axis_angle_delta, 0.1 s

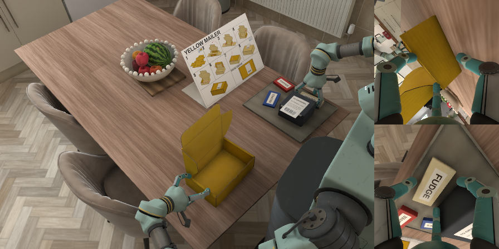R 345 -550 41, 0 6 -100, 4 100 6, 90, tips 0 -53 147, 46 27 147, -46 26 146. L 483 140 63, -8 -86 -51, 5 51 -86, 88, tips 0 52 146, 45 -26 146, -45 -26 147. Base. Camera 59 574 1127, 46 -47 -75, -78 -61 -9

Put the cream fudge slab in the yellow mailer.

right position: 0.1 0.1 -1.1; rotation: -0.57 0.82 0.06 0.1; thumb: 0.0 0.0 0.0; index: 0.0 0.0 0.0; middle: 0.0 0.0 0.1
left position: -0.1 0.2 -1.8; rotation: 1.00 -0.07 -0.06 2.2; gripper: 7.3; index: -0.7 2.5 -0.2; middle: 0.1 1.8 -0.1
base: 0.0 0.0 0.0
